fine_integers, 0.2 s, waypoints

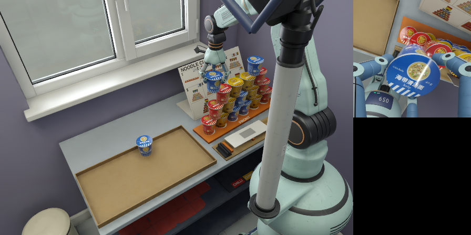R 486 -39 336, 1 0 -100, -14 -99 0, 69, tips 0 -41 146, 38 21 146, -37 21 147. Base. Camera -333 659 1014, 65 -39 -65, -55 -84 -4
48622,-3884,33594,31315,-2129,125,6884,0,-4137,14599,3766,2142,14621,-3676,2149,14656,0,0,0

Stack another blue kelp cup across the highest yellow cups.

49156,-9458,35994,31286,-1168,172,5390,0,-3202,14390,2482,1436,14356,-2409,1513,14427,2,0,0
